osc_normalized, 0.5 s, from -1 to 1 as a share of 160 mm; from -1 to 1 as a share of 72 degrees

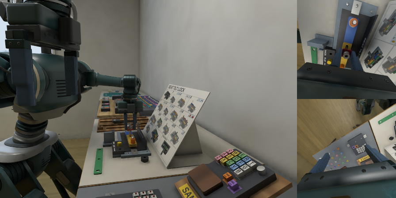R 334 -448 297, 0 0 -100, 0 100 0, 110. L 361 78 80, 0 -1 -100, 95 31 0, 27. Base. Camera 518 -736 332, -9 99 -15, 100 9 1

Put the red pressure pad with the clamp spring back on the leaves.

[0.000, 0.000, 0.000, 0.000, 0.000, 0.000, -1.00, -0.001, -0.001, -0.112, 0.000, 0.000, 0.000, 1.00, 0.000, 0.000, 0.000]
